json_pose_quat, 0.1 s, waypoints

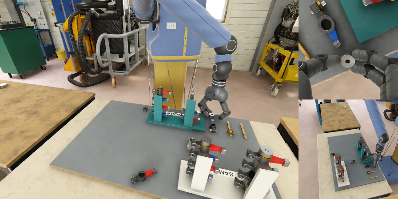R 681 115 29, 1 0 -100, -73 -68 -1, 19, tips 0 -26 159, 15 16 160, -15 16 160. Base. Camera 1342 -215 525, -86 0 -51, 1 100 -1
{"arm": {"position": [0.681, 0.115, 0.029], "rotation": [0.003, -0.917, 0.398, -0.002], "gripper": 0.019, "thumb": [0.000, -0.026, 0.159], "index": [0.015, 0.016, 0.160], "middle": [-0.015, 0.016, 0.160]}, "base": [0.000, 0.000, 0.000]}

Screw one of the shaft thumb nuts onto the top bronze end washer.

{"arm": {"position": [0.665, 0.109, 0.078], "rotation": [0.004, -0.933, 0.359, -0.001], "gripper": 0.005, "thumb": [0.000, -0.019, 0.156], "index": [0.015, 0.010, 0.157], "middle": [-0.015, 0.012, 0.158]}}
